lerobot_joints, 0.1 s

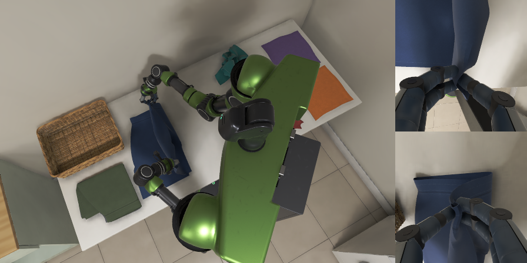R joints 21 21 67 49 -77 105, 617 -314 130, 5 18 -98, -66 -73 -17, 0, tips 0 -14 143, 12 2 146, -12 3 145. L joints -19 -8 112 59 -109 85, 334 -5 201, -7 -30 -95, -61 -74 28, 0, tips 0 3 144, 12 -12 146, -12 -11 146. Torso joints 782. Base. Camera 51 256 1560, 16 -32 -93, -93 -37 -3
{"right_j1.pos": 21.3, "right_j2.pos": 21.1, "right_j3.pos": 66.9, "right_j4.pos": 49.5, "right_j5.pos": -76.5, "right_j6.pos": 104.6, "right_grip.pos": 0, "right_thumb_x.pos": 0.0, "right_thumb_y.pos": -14.0, "right_thumb_z.pos": 143.4, "right_index_x.pos": 11.5, "right_index_y.pos": 2.2, "right_index_z.pos": 145.7, "right_middle_x.pos": -11.5, "right_middle_y.pos": 2.7, "right_middle_z.pos": 145.3, "left_j1.pos": -18.7, "left_j2.pos": -8.0, "left_j3.pos": 112.1, "left_j4.pos": 59.2, "left_j5.pos": -108.7, "left_j6.pos": 85.4, "left_grip.pos": 0, "left_thumb_x.pos": 0.0, "left_thumb_y.pos": 2.9, "left_thumb_z.pos": 144.3, "left_index_x.pos": 11.5, "left_index_y.pos": -12.0, "left_index_z.pos": 145.8, "left_middle_x.pos": -11.5, "left_middle_y.pos": -11.0, "left_middle_z.pos": 145.8, "t1.pos": 781.9, "forward.pos": 0.0, "left.pos": 0.0, "turn_left.pos": 0.0}

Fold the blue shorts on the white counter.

{"right_j1.pos": 18.5, "right_j2.pos": 21.8, "right_j3.pos": 64.8, "right_j4.pos": 48.9, "right_j5.pos": -72.2, "right_j6.pos": 104.6, "right_grip.pos": 0, "right_thumb_x.pos": 0.0, "right_thumb_y.pos": 13.5, "right_thumb_z.pos": 127.8, "right_index_x.pos": 11.5, "right_index_y.pos": -19.9, "right_index_z.pos": 132.6, "right_middle_x.pos": -11.5, "right_middle_y.pos": -19.1, "right_middle_z.pos": 132.1, "left_j1.pos": -12.9, "left_j2.pos": -6.8, "left_j3.pos": 109.4, "left_j4.pos": 56.7, "left_j5.pos": -110.7, "left_j6.pos": 79.8, "left_grip.pos": 0, "left_thumb_x.pos": 0.0, "left_thumb_y.pos": -25.9, "left_thumb_z.pos": 123.7, "left_index_x.pos": 11.5, "left_index_y.pos": 11.9, "left_index_z.pos": 133.7, "left_middle_x.pos": -11.5, "left_middle_y.pos": 12.8, "left_middle_z.pos": 133.7, "t1.pos": 781.9, "forward.pos": -0.1, "left.pos": 0.0, "turn_left.pos": 0.0}
